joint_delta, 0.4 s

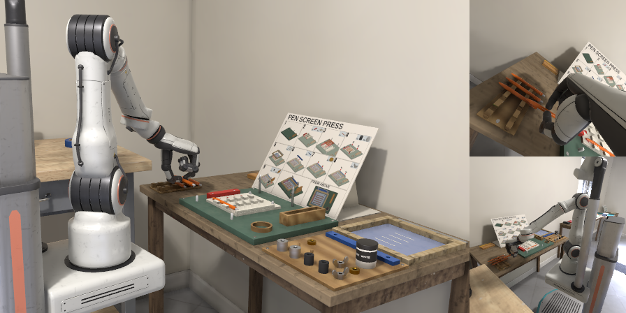R joints -44 -8 135 -77 46 88, 479 238 36, 17 -2 -99, 98 -13 17, 0, tips 25 53 154, 26 78 157, 9 64 91, -14 60 81, -31 59 74. Torso joints 351. Base. Camera -464 -1100 455, 64 74 -20, 76 -65 3

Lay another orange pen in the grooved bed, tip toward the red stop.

R685417523755411168500t500506498i501494497m500500498r499501498l500501499 B500500500
